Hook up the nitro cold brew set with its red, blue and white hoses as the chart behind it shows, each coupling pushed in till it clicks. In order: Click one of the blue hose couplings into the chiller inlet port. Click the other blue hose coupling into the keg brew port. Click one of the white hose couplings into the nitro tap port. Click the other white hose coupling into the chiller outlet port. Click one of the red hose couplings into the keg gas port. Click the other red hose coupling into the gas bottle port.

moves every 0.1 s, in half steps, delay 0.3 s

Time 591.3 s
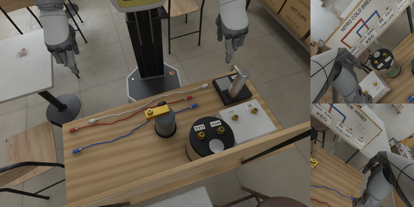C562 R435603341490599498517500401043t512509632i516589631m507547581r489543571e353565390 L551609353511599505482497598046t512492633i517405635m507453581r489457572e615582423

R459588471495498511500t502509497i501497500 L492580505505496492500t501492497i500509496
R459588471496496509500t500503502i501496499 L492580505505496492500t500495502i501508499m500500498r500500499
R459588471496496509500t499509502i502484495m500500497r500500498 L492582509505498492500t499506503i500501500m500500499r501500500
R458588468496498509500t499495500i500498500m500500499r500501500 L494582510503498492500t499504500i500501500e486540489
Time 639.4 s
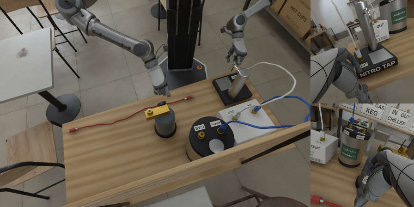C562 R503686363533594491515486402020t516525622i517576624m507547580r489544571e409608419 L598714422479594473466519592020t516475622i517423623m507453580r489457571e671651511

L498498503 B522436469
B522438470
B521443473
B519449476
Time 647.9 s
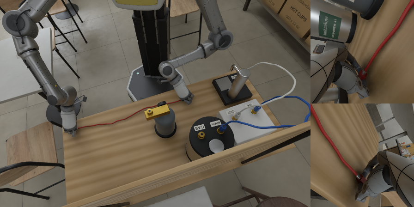C562 R370727329459591488528500404004t517536621i519564622m507549568r489546560e353615408 L538727376555582516472500596004t517463621i519435622m507451568r489453560e578673436

Rt503529487 Lt504469484
Rt503529487 Lt504469484
R502496501t503529487 L502496501497500501500t504469484
R503492502502500497500t503529486 L502492504493500503500t504469485
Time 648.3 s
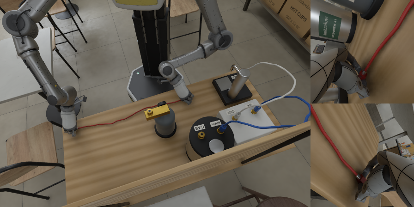C562 R370727329459591488527500404004t517536621i519564622m507549568r489546560e353615408 L538727376555582516472500596004t517463621i519435622m507451568r489453560e578673436

R502486504503500492500t503529486 L504490505488500504500t504469485
R502482504502500489500t503529486 L504490505482500505500t504469485
R506482506504502486500t503529486 L506490506477500509500t504469484
R510480506506502480500t503529486 L509490508472498513500t504469484e527490525
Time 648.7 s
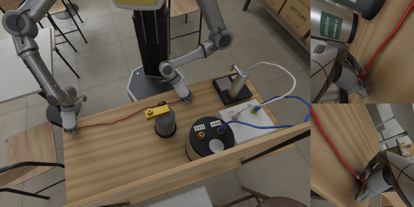C562 R371727329460591489528500404004t517536621i519564622m507549568r489546560e353614408 L538726376554583515472502596004t517463621i519435622m507451568r489453560e579673437

R515474507506500475500t503529486 L511490509469498515500t504469484e531488529
R521470509506500473500t503529486 L511490509466498519500t504469485e529488536
R528464511507502471500t503529486 L516486508468496520500t504469485e532484539
R538458515506502468500t503529487 L525482506469496523500t504469485e537476538
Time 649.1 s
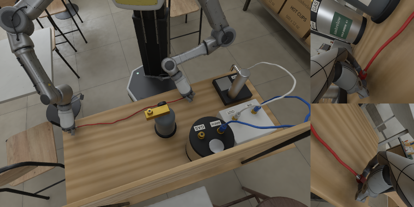C562 R372723330470595492527500404004t517536621i519564622m507549568r489546560e351610408 L539725376549587501471515594004t517463621i519435622m507451568r489453560e583672441

R545452515506502466500t503529486 L533474504471496527500t504469484e547468538
R551448516504504464500t503529486 L541464503474496529500t504469484e556456538
R554442516502506463500t503528486 L550450499478496531500t504469484e564442537
R557444518503506462500t503528487 L558436495481498530500t504469485e574424533
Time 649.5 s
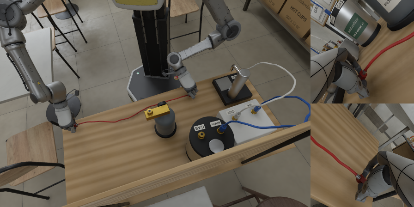C562 R378716331489599496526499403003t517537621i519564622m507549568r489546560e351600407 L541722377536592482465531588004t517463622i519435622m507451568r489453560e591668450

R558450514502508463500t503528487e521458485 L563424491482500531500t503469485e578408526
R559456507503508466500t503528487e504480498 L563412483485500531500t504469484e575398520
R556464505503508469500t503529486e503492499 L556406479487500527500t504469484e567394510
R554466501502508471500t503529486e505494496 L550404475489502524500t504469484e559388505
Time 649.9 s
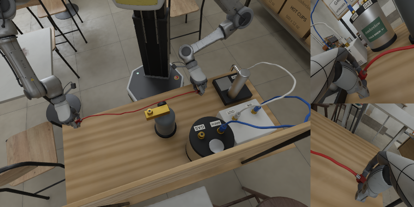C562 R390705334516599498522494403003t518537621i519564622m507549568r489546560e356586401 L551712375516593467455537581004t517463621i519435622m507451568r489453560e605656458

R553468499501508472500t503529486e505498496 L546406473491502525500t503469485e551382502
R553468496501508472500t503529486 L546404470492502523500t503469485e543378499
R552468493502508475500t503529486 L541404467490500522500t503469484e534382496
R551466490502506475500t503529486 L537404464490500522500t504469484e522386495
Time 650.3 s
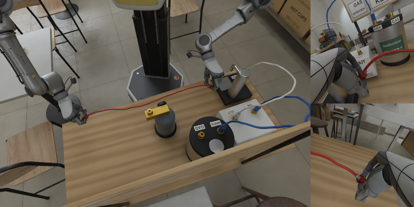C562 R403697334537593498514492401003t517537621i519564622m507549568r489546560e356583402 L562693371496591459448534579004t517463621i519435622m507451568r489453560e620633461

R551462488502506475500t503529486 L533406460489498521500t504469484e513400494
R552460486502506475500t503529486 L531408456488496523500t503469485
R559456483503506473500t503529486 L524412449488492523500t503469485
R569452482505506474500t503529486 L509420442486490522500t503469484e500484488
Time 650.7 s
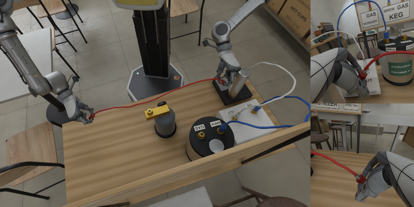C562 R415690332554584497507492401004t517537621i519564622m507549568r489546560e357583401 L570673363480586454443528577004t517463621i519435622m507451568r489453560e627606461

R579450484504504476500t503529486 L490432439484488521500t503469484e498504458
R587450487504502479500t503529486e515504491 L470448440485484519500t503469484e494526439
R591452487504502479500t503529486e530502479 L455462440488482518500t503469485e492556428
R591452487503502481500t503529486e541498474 L446470439487480516500t503469485e480588416
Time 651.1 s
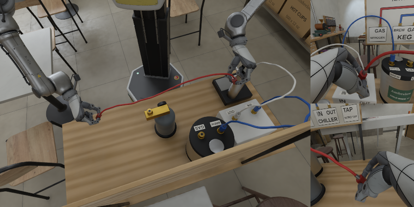C562 R427682329567575496502493400004t517536621i519564622m507549568r489546560e360582399 L575657353469579447437524574004t517463622i519435622m507451568r489453560e628594460

R591454487503500481500t503529486 L447478438487476516500t503469484e470614414
R584456488505500482500t503529486 L448482436487472516500t503469484e452626405
R574458488504500483500t503529486 L450488437489468517500t503469484e436624399
R567462488501500484500t503529486 L449492439490468515500t503469485e423614398
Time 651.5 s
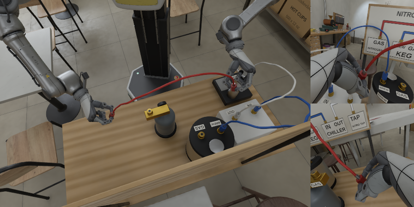C562 R446671325577564497499497400004t517536621i519564622m507549568r489546560e366581395 L568647339465569437425521563004t517463621i519435622m507451568r489453560e626605447

R561466490501500484500t503529486 L451498440490466515500t503469485i506528483e415602403
R558468492501502484500t503529486 L455502440493466515500t503469485e407584404
R558468492500502486500t503529486 L457506441494464513500t503469484e394578410
R555470492499504487500t503529486 L457508441495464511500t503469484e377584421
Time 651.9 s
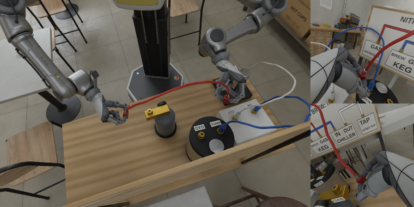C562 R464662322584554499499500400004t517536621i519564622m507549568r489546560e374582391 L558644324472559424412515544004t517463621i519435622m507451568r489453560e614630427

R555470492499506487500t503529486 L459508445498466511500t503469484e370578433
R544476495499506490500t503529486 L466508457499470509500t503469484e383560446
R535480497497504493500t503529486 L473504468498476506500t503469484e404540460
R524484499498504496500t503529486 L482502479500482504500t503469484e429524473
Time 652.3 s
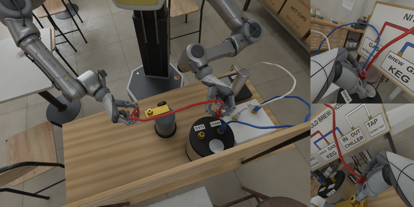C562 R479655319590543498498501400004t517536621i519564622m507549568r489546560e379585388 L548645309489553416402506517004t517463621i519435622m507451568r489453560e592647408

R516490501498504496500t503529486 L490500489t503469484e453514484
R507494504t503529486 L495500497500496500500t503469484e479506491
Rt503529486 Lt503469484
Rt503529486 Lt503469484
